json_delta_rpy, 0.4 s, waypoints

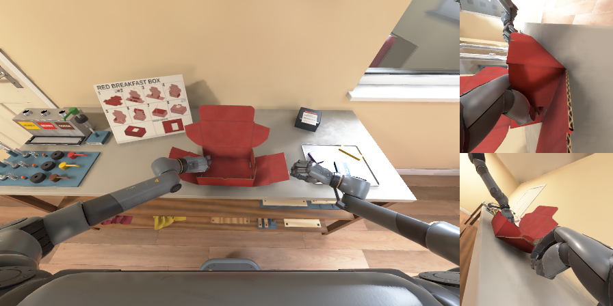R 488 -289 47, 36 61 -71, 36 61 70, 0, tips 18 43 120, 24 57 123, 6 59 123, -14 62 120. L 565 126 24, 71 -6 -71, 2 100 -6, 0, tips 14 -43 121, 24 -56 125, 6 -55 125, -13 -55 121. Base. Head 0 52. Camera 121 -2 669, 62 0 -79, 0 -100 0

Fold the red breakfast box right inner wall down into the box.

{"right": {"position": {"x": 5.7, "y": 36.1, "z": 12.0}, "rotation": {"roll": 1.5, "pitch": -0.6, "yaw": 0.6}, "grip": 0.22, "thumb": {"thumb_x": -0.7, "thumb_y": -13.8, "thumb_z": 3.1}, "index": {"index_x": 0.4, "index_y": 8.0, "index_z": 1.5}, "middle": {"middle_x": 0.0, "middle_y": 5.7, "middle_z": 1.6}, "ring": {"ring_x": -0.1, "ring_y": 2.5, "ring_z": 0.0}}, "left": {"position": {"x": 3.2, "y": 4.5, "z": -11.8}, "rotation": {"roll": 0.2, "pitch": -1.2, "yaw": 0.1}, "thumb": {"thumb_x": 8.9, "thumb_y": -34.1, "thumb_z": -19.3}, "index": {"index_x": -2.3, "index_y": 23.0, "index_z": -11.4}, "middle": {"middle_x": 0.0, "middle_y": 14.4, "middle_z": -7.5}, "ring": {"ring_x": 0.1, "ring_y": 3.8, "ring_z": -1.7}}}
